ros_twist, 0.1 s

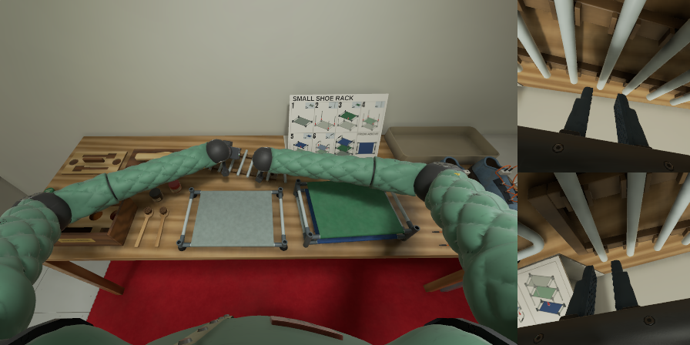R 805 -55 842, 69 -16 -71, 23 97 0, 20. L 844 117 841, 69 -16 -71, 22 97 0, 28. Base. Head 0 50. Camera 138 1 1559, 63 0 -77, 0 -100 0

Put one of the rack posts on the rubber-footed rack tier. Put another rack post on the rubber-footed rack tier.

right_twist: {linear: {x: -0.011, y: -0.002, z: -0.037}, angular: {x: 0.00, y: 0.00, z: 0.00}}
right_gripper: {position: 0.020}
left_twist: {linear: {x: -0.001, y: -0.006, z: -0.031}, angular: {x: 0.00, y: 0.00, z: 0.00}}
left_gripper: {position: 0.028}
cmd_vel: {linear: {x: 0.000, y: 0.000}, angular: {z: 0.00}}
head: {pan: 0.00, tilt: 0.00}
